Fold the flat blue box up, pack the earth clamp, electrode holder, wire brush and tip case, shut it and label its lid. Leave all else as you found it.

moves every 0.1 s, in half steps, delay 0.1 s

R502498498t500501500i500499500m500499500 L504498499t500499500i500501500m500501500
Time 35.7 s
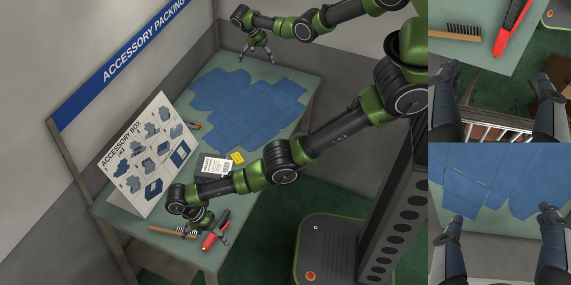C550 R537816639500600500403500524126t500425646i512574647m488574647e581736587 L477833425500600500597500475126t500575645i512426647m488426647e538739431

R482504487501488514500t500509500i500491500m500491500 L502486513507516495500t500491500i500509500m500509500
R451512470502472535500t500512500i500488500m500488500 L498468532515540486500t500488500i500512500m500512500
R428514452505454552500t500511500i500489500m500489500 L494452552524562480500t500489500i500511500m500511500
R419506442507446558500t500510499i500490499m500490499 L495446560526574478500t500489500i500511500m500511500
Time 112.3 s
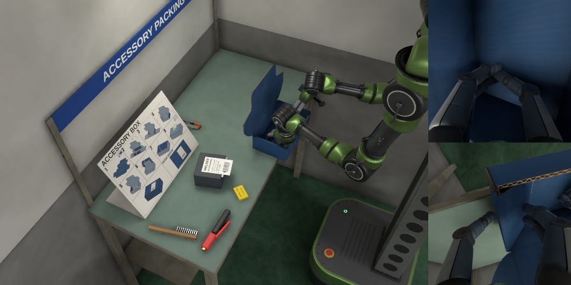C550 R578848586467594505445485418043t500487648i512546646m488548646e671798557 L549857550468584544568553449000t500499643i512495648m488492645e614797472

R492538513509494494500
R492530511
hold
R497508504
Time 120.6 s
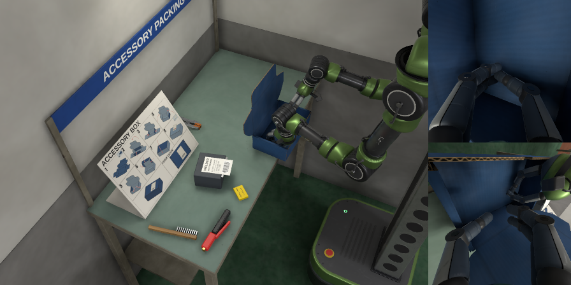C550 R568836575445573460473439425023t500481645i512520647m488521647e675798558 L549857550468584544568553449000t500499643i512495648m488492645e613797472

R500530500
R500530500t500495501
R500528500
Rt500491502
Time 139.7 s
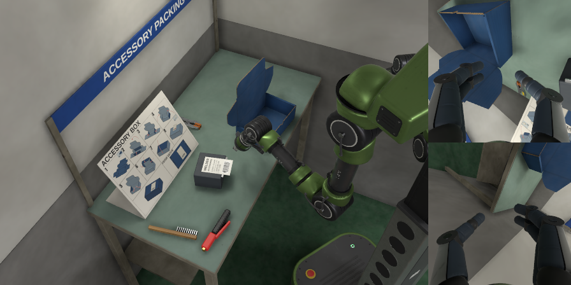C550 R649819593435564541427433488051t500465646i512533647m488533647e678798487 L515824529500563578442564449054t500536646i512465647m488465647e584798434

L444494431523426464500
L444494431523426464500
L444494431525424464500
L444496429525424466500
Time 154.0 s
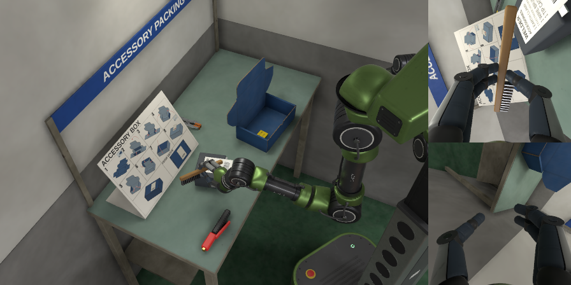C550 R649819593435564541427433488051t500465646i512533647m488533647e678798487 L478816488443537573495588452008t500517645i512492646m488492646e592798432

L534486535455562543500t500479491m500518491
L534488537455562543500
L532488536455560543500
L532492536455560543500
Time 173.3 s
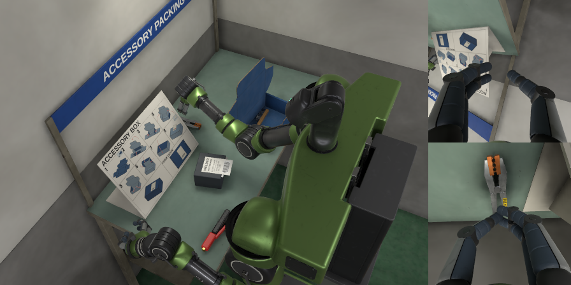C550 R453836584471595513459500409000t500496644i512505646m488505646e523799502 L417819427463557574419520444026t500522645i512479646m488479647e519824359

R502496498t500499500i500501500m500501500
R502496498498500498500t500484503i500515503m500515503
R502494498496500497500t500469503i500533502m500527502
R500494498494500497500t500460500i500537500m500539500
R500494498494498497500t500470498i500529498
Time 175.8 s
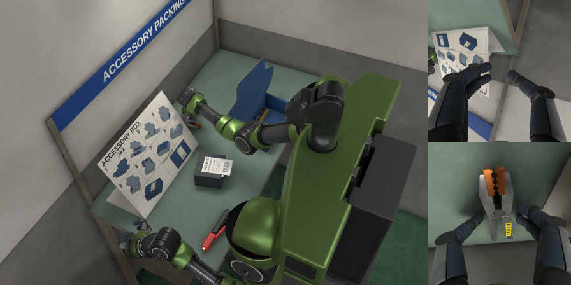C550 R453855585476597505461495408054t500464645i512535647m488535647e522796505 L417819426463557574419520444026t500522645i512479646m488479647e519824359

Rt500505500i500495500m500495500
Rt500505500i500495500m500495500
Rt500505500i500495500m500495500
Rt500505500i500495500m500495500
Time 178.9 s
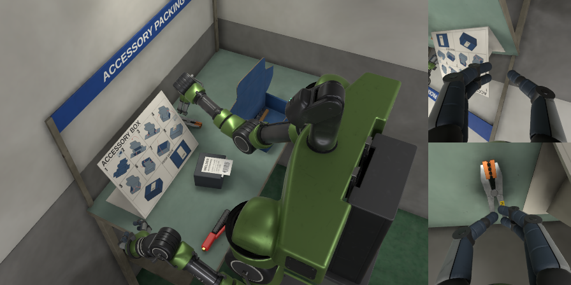C550 R453837584476597505462495408012t500484646i512512647m488513647e521796505 L417819427463557574419520444026t500522645i512479646m488479647e519824359

R502514500500498500500t500476500i500525500m500526500
R502514500500498500500t500483500i500520500
R504514501500498500500
R504514501500498500500
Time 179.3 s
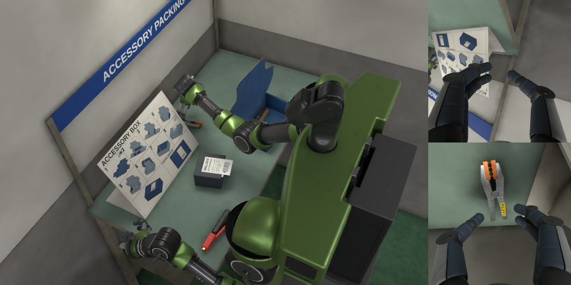C550 R453840585476597504463495407059t500461646i512537647m488538647e521796505 L417819427463557574419520444026t500522645i512479646m488479647e519824359

R504514501500498500500
R502514500500498500500
R502514500500496500500
R502514500
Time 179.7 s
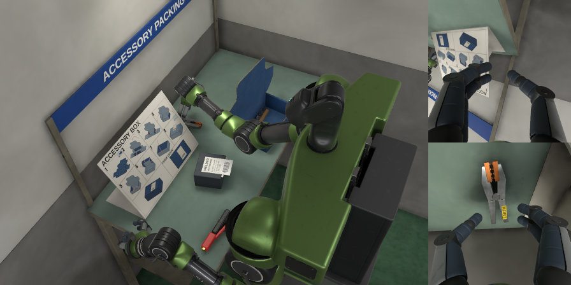C550 R454843585476597504464495407062t500460646i512539647m488539647e522796506 L417819427463557574419520444026t500522645i512479646m488479647e519824359

R504512501
R504512501
hold
hold
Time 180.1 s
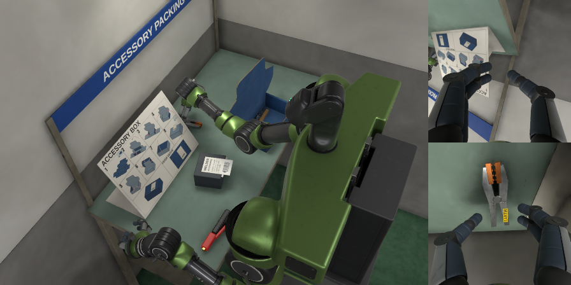C550 R454845586476597504465495406062t500460646i512539647m488539647e522796506 L417819427463557574419520444026t500522645i512479646m488479647e519824359

hold
R500512498t500502500i500498500m500498500
R500526498t500505500i500495500m500495500
R500536498
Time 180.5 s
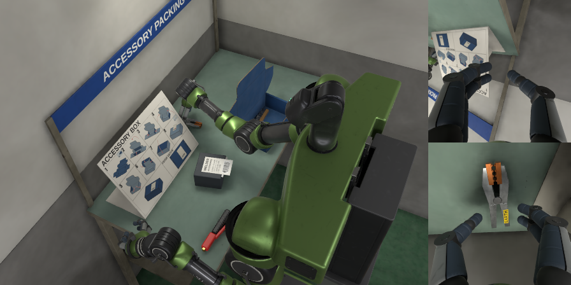C550 R454847586476597504465495406059t500462646i512537647m488538647e522796506 L417819426463557574419520444026t500522645i512479646m488479647e519824359

R502538498t500505500i500495500m500495500
R502538498t500505500i500495500m500495500
R502536498t500505500i500495500m500495500
R502524498t500506500i500494500m500495500
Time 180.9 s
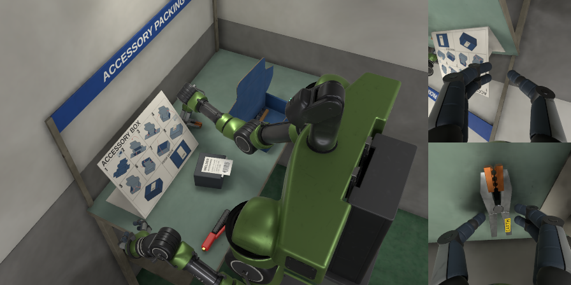C550 R454854586476597504465495406047t500468646i512532647m488532647e522796506 L417819427463557574419520444026t500522645i512479646m488479647e519824359

Rt500506500i500494500m500495500
Rt500505500i500494500m500495500
Rt500506500i500494500m500495500
Rt500506500i500494500m500495500
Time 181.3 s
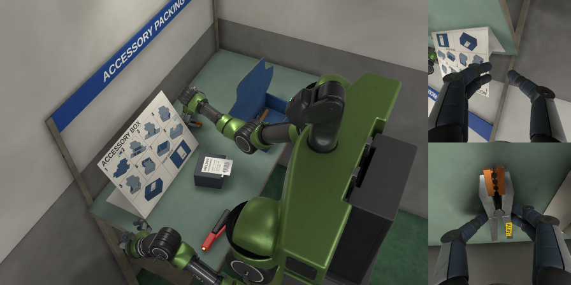C550 R454855586476597504465495406037t500472646i512526647m488526647e522796506 L417819426463557574419520444026t500522645i512479646m488479647e519824359

Rt500501500i500497500m500500499
R501504496t500510497i500492498m500493498
Rt500519493i500486495m500486496
Rt500526489i500480493m500481494
Rt500524490
Rt500523491m500481494
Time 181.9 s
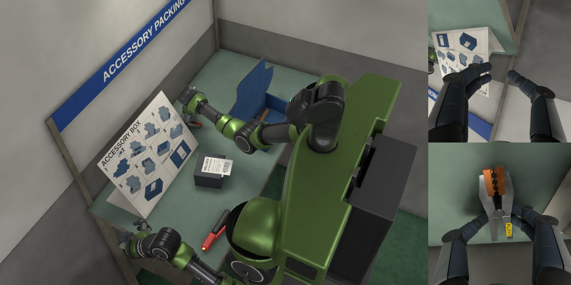C550 R454856586476597504465495406033t500475645i512525646m488526646e522796506 L417819426463557574419520444026t500522645i512479646m488479647e519824359

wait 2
R502494498
R502488498
R500480498t500520493i500482495m500482495
R500470498t500515495i500486496m500486496
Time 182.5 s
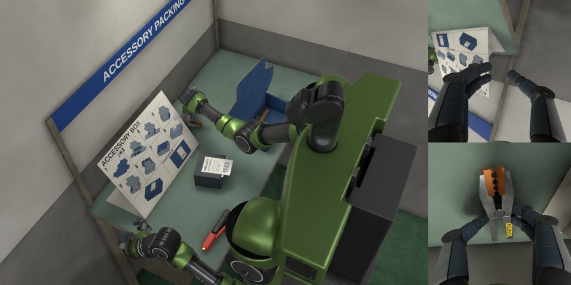C550 R454855586476597503465495406033t500475645i512525647m488526646e522796506 L417819427463557574419520444026t500522645i512479646m488479647e519824359

R501464496
R503458496
R502448498t500518494i500484495m500484495
R502440498t500521493i500482494m500482495
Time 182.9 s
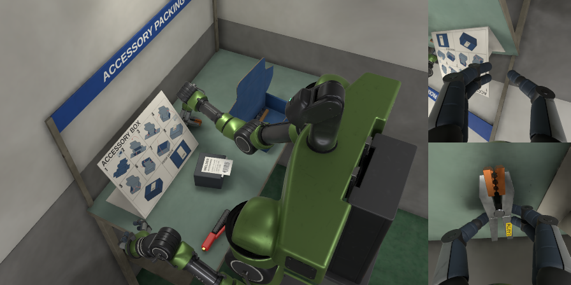C550 R454849585476597504465495406034t500475645i512525647m488526646e522796505 L417819427463557574419520444026t500522645i512479646m488479647e519824359

R500432498t500523492i500480494m500480494
R500432498
R500450498
R500472498m500481494
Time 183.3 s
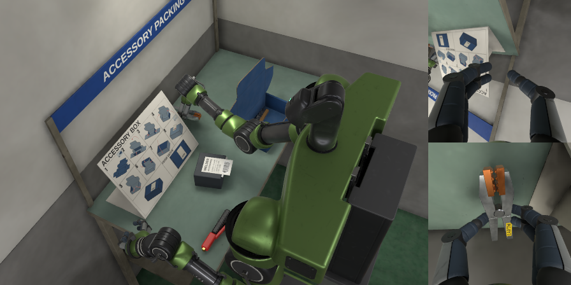C550 R454839586476597504465495406033t500475645i512525647m488526646e522795506 L417819427463557574419520444026t500522645i512479646m488479647e519824359

hold
hold
hold
R502496498
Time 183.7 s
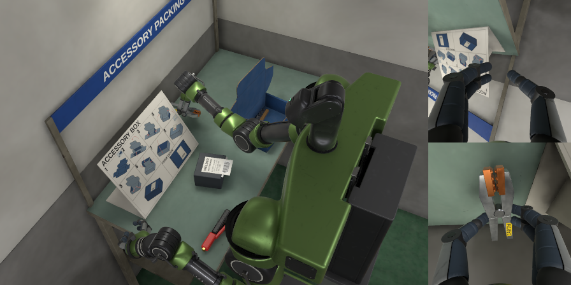C550 R454837586476597504465495406033t500475645i512525647m488526646e521795506 L417819427463557574419520444026t500522645i512479646m488479647e519824359

R502488498e500492500 L500490498e498492502
R502474498e500478500 L500476498e498478502
R502456498e500460500 L500458498e496462501
R502440498e498450502 L502442498e493452503
R503434496e498446502 L503436496e493448505
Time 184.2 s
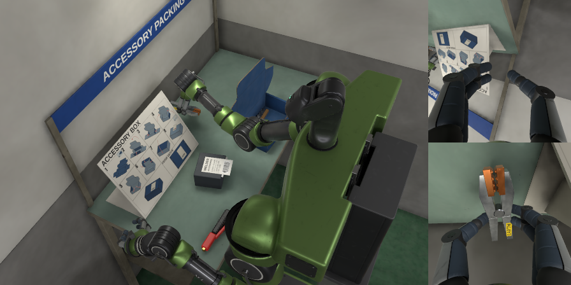C550 R454832586476597504465495406033t500475645i512525647m488526646e522790506 L417815427463557574419520444026t500522645i512479646m488479647e519819360

R501438496e498446502 L502440498e493448503
R500444498e498446502 L500444498e495448503
R500448498e498446502 L500448498e498448502
R502448498e500446502 L500450498e498448502
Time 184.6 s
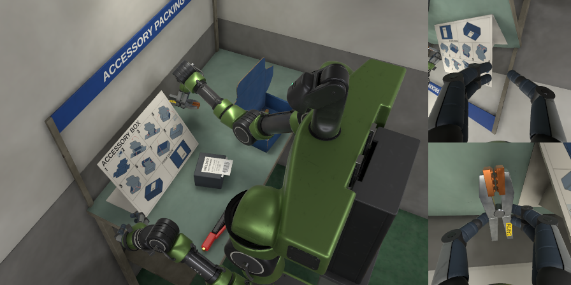C550 R454822586476597504465495406033t500475645i512525647m488526646e521781506 L417804427463557574419519444026t500522645i512479646m488479647e518810360

R502448498e500446500 L502450498e500448500
R502446498e500446500 L502450498e500448500
R500452498e500448500 L503454496e502448498
R500466498e500458500 L501468496e502458498
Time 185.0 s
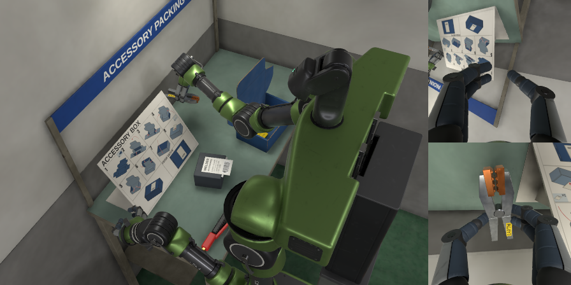C550 R454813586476597504465495406033t500475645i512525647m488526646e521772506 L417796427463557574419520444026t500522645i512479646m488479647e519801360

hold
L500496498
hold
hold
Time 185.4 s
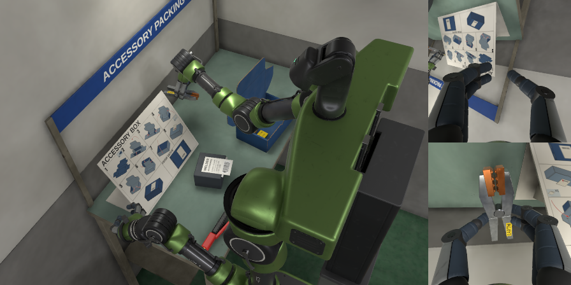C550 R454811586476597504465495406033t500475645i512525647m488526646e522769506 L417793426463557574419520444026t500522645i512479646m488479647e519798359

hold
R503496496
R503494496501502504500
R502480498509522518500
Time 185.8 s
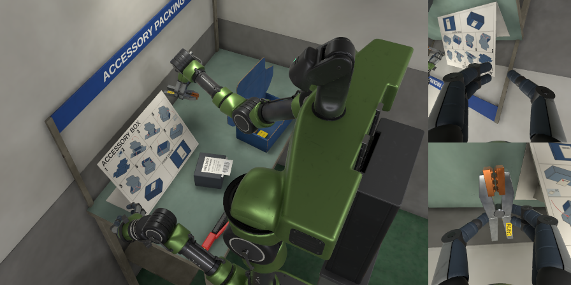C550 R454811586475597504465495407033t500475645i512525647m488526646e522769506 L417793427463557574419520444026t500522645i512479646m488479647e519798359

R500464500516542535500
R501450494519558548500
R504446489520562555500
R507444475517562560500
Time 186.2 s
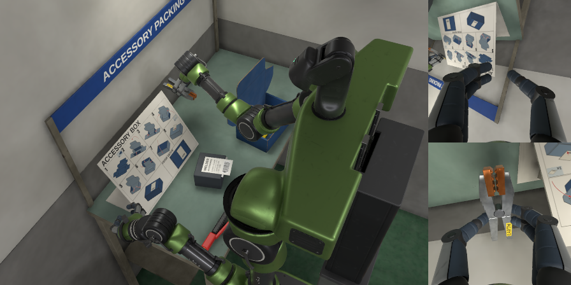C550 R453804586456587523441491420033t500475645i512525647m488526646e527777500 L417793427463557574419520444026t500522645i512479646m488479647e519798359

R505448460515560562500
R505456440508556565500
R504466421502554567500
R507480398493550570500
